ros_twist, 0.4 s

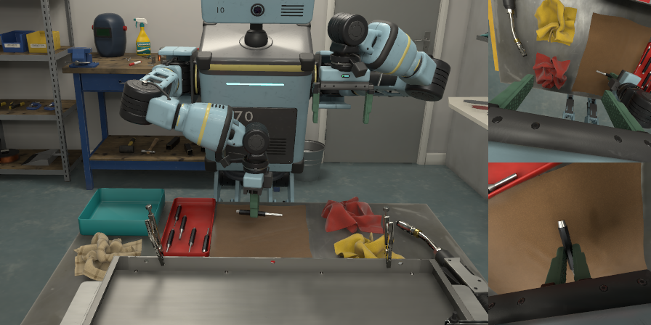R 404 7 49, 1 0 -100, -99 12 -1, 12. L 450 210 329, 0 0 -100, 0 -100 0, 110. Base. Camera 1607 13 659, -93 -3 -36, -3 100 1

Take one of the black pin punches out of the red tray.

right_twist: {linear: {x: 0.000, y: 0.000, z: 0.000}, angular: {x: 0.00, y: 0.00, z: -1.28}}
right_gripper: {position: 0.000}
left_twist: {linear: {x: 0.000, y: 0.000, z: 0.000}, angular: {x: 0.00, y: 0.00, z: 0.00}}
left_gripper: {position: 0.110}
cmd_vel: {linear: {x: 0.000, y: 0.000}, angular: {z: 0.000}}
